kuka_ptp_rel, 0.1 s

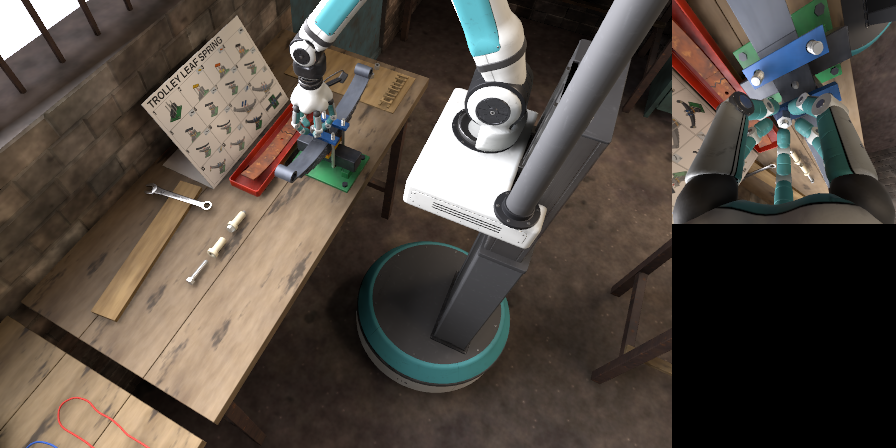R joints -5 23 124 0 33 -93, 485 36 1020, 0 0 -100, -13 99 0, 30, tips 0 -23 146, 21 -7 146, 13 18 146, -14 18 146, -22 -7 146. Torso joints 811. Base. Camera 34 795 1923, 24 -47 -85, -89 -45 0

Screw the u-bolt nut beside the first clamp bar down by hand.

PTP_REL {A1 0.01, A2 -0.12, A3 0.13, A4 -0.03, A5 -0.02, A6 -11.48}
GRIP(29.8)
